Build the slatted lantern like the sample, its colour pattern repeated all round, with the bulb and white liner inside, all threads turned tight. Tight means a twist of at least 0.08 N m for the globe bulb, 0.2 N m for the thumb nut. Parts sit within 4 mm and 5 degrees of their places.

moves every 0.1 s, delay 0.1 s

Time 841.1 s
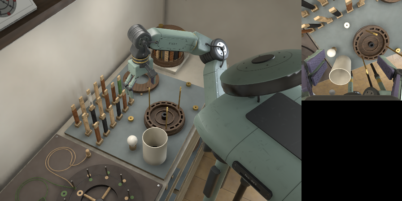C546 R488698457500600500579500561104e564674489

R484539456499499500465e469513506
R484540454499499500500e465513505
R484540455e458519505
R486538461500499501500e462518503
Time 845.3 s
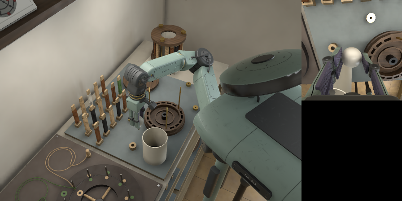C546 R486728447500600500548501588043e553693498

R549491543501463500500e569504497
R552497534500465499500e566508493
R549501527501469499500e560509490
R539504520501476499500e546511491
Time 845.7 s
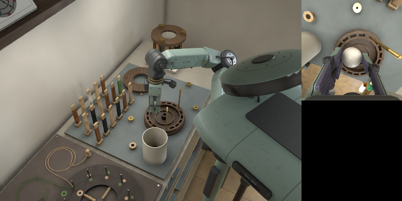C546 R505725464499600500500500600043e580695498

R523511511500486499500e527512495
R511516505e513513499
R504512502e504509501
hold
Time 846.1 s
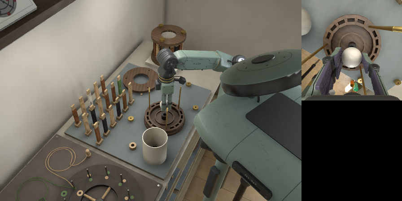C546 R514729468499600500482500598043e594700496

hold
hold
R500505500
R501510500
R501511500
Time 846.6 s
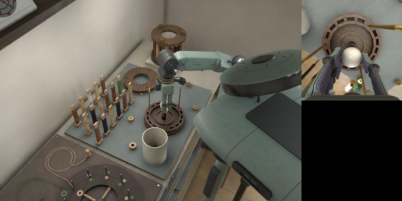C546 R514730468500600500483500599043e594701496

R500509500
R500508500
R500507500
R500504500
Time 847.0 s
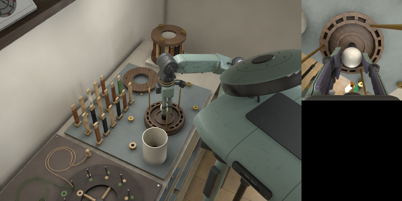C546 R514734468500600500483500599043e595704496

hold
hold
R500502500500511500500
R500502500500524500500e508484492
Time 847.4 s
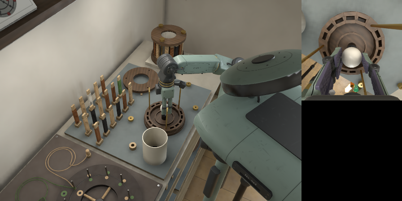C546 R514735468500600500484500599043e595704496

R500502500500541500500
R500502500500554500500
R500502500500562500500e514463479
R500501501500563500500
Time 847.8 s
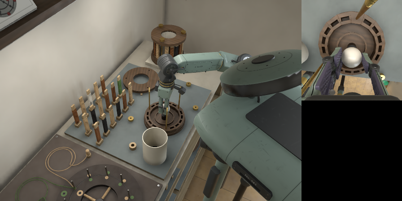C546 R514735468500600500544500590043e599696492

R500501501500563500500e506479487
R500501501500563500500e501495497
R500501501500563500500e498503502
R500501501500563499500e498502502
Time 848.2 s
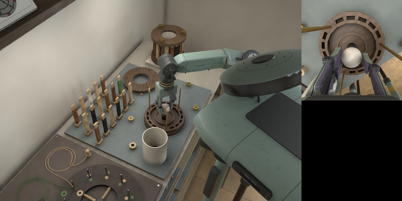C546 R514735468499600500597501524043e602687487

R500501501500563499500e500499500
R500501501500564500500e501497498
R501501501501563500500e501499499
R501501501500563500500e500501500
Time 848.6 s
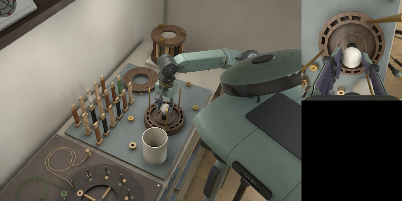C546 R514736468499600500580500440043e602687487

R501501501500562499500e499501501
R501501501500563500500e500499499
R501501501500562499500e500498499
R501501501500563500500e500501500
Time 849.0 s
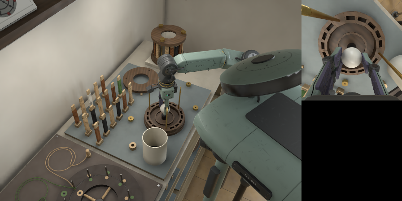C546 R514736468499600500506500400043e602687487

R501501501500563499500e500501501
R501501500500563500500e500502501
R501501500500564499500e500501501
R501501500500562500500e500499499
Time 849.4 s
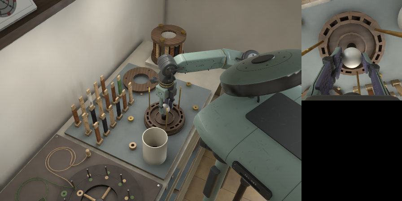C546 R514736468499600500427500432043e602687487

R501501500500563499500e500499500
R501501500500563500500e500500500
R501501500500562500500e500500500
R501501500500562500500e500499499
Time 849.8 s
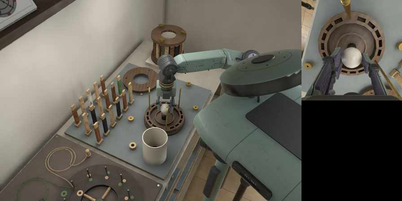C546 R514736468499600500401499512043e602687487

R500501500499563499500e502487492
R500501500499559500500e504481487
R500501500500539500500e503486491
R500500500500516500500
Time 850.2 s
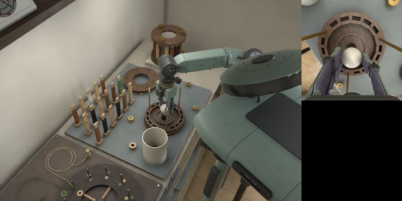C546 R514736468499600500442500581043e603683484

hold
hold
R500500500500488500509
R500500500500475500500
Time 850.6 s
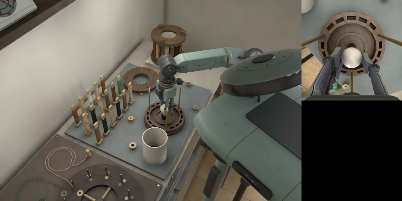C546 R514736468499600500447500585043e604681483

R500500500500458500500e493527518
R500500500500447500500
R500501500501440500500
R500501500501438500500e491521512
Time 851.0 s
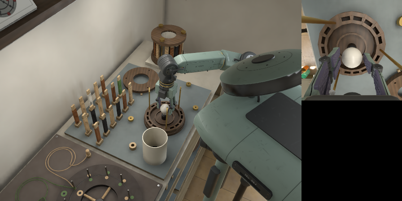C546 R514736468499600500408499538052e601691489

R500501500501437499500e496506504
R500500500500438499500e500495498
R500500500500437500500e500498499
R500500500500438500500e500500500
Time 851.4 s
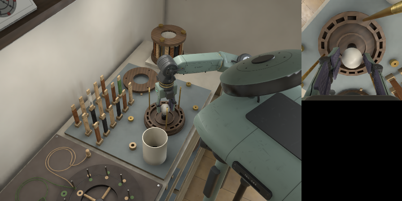C546 R514736468500600500412500452052e599696492

R500500500500438500500e500500500
R500500500500438500500e500499499
R500499500500437500500e501498499
R500500500500438500500e501498499
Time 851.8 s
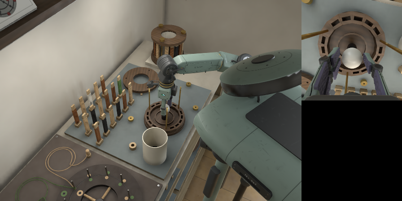C546 R514736468500600500480500402052e599696492

R500500500500437500500e499503502
R500500500500437500500e499504502
R500500500500439500500e500500500
R500500500500438500500e502495497
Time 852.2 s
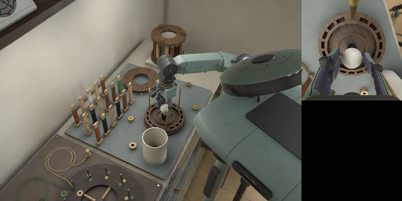C546 R514736468500600500564500423052e599696492

R500500500500439500500e501498499
R500500500500438500500e500501501
R500500500500438500500e499503502
R500500500501437500500e500501501
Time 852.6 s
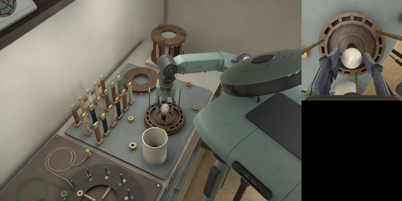C546 R514736468500600500600500498052e599696492

R500500500501437500500e501498499
R500500500500439500500e502496498
R500500500500438500500e500503501
R500500500500437500500e499504502
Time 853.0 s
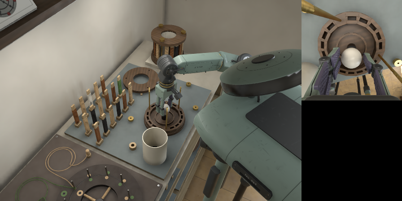C546 R514736468500600500565500576052e599695492

R500500500500439500500e493516508
R500500500500442500500
R500501500500463500500e490519509
R500501500501485499500
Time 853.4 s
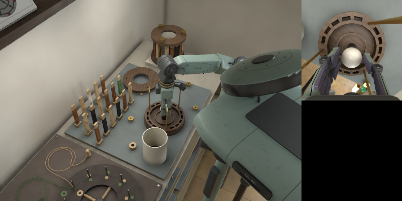C546 R514736468499600500488500599052e597702495

hold
R500500500500500500500
hold
R500500500500502500489
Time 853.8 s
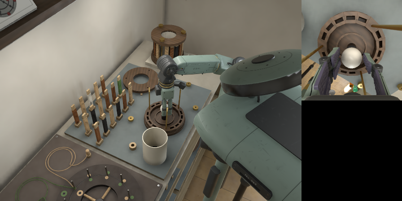C546 R514736468500600500482500598052e596703496

R500499500500511500500
R500500500500524500500
R500500500500541500500
R500500500500554500500e514466482
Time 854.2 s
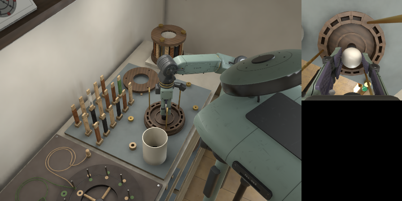C546 R514736468500600500505500600043e597701495

R500500500500561500500
R500500500500563500500e510472483
R500500501500563500500e505487491
R500500501500562500500e502496497
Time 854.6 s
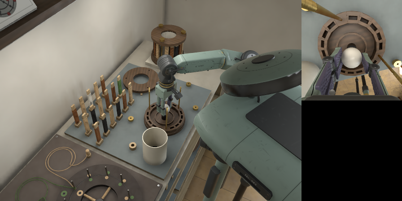C546 R514736468500600500579500562043e602688488

R500500501500562500500e501497498
R500500501501563500500e501499500
R500500501501563500500e500501501
R500500501500562500500e500502501
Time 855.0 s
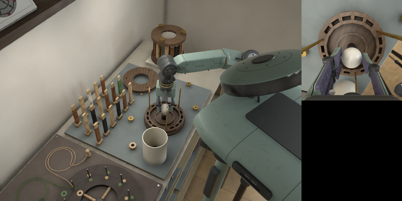C546 R514736468500600500598500478043e602687487

R500500501500562500500e500502501
R501500501500563500500e501502501
R501500501500562500500e501499499
R501500501500562500500e501498498
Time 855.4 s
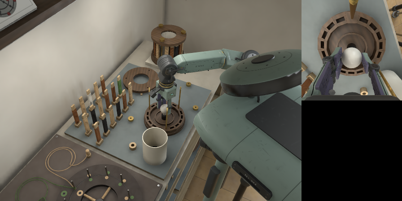C546 R514736468500600500545500411043e602687487

R501500501500563500500e500500499
R501500501500562499500e499501501
R501500501500563499500e499502502
R501500500500563499500e499502502
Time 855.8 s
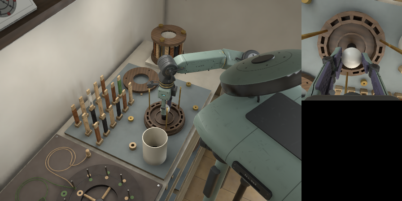C546 R514737468500600500459500409043e602687487

R501500500500563500500e501499499
R501500500500562500500e501498498
R501500500500562500500e500500500
R501500500500563500500e499502501
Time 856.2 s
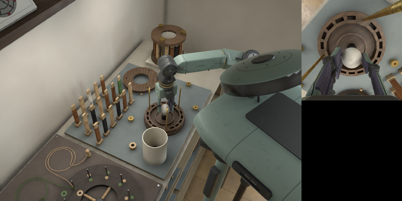C546 R514737468499600500404499474043e603686486

R501500500500563500500e499502501
R501500500500562500500e501496497
R501500500499562500500e503484489
R500500500500559500500e503486491
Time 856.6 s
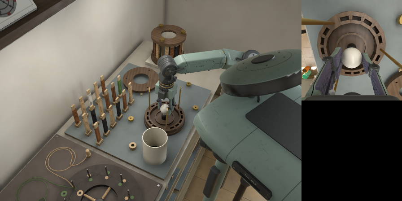C546 R514737468499600500419499559043e603686486

R500500500500538500500
hold
hold
R500500500500500500500
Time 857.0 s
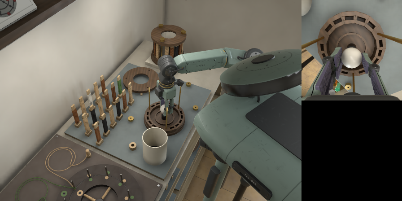C546 R514737468500600500453499588043e604682483

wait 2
R500500500500489500509e498510507
R500500500500475500500
R500500500500458500500
R500500500500446500500
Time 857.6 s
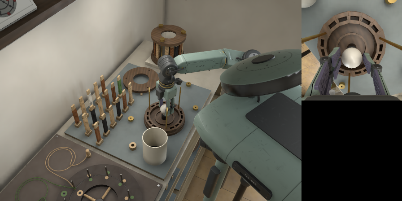C546 R514737468499600500434499575052e603686486

R500500500500439499500e489529518
R500500500501437499500e493517511
R500500500501438500500e497507504
R500500500500437500500e500500500
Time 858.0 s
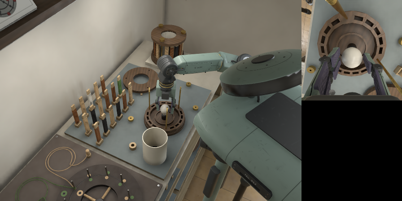C546 R514737468500600500400500500052e599696492

R500501500500437500500e501497498
R500500500500438500500e501496498
R500500500500437500500e499502501
R500500500500438500500e499502501
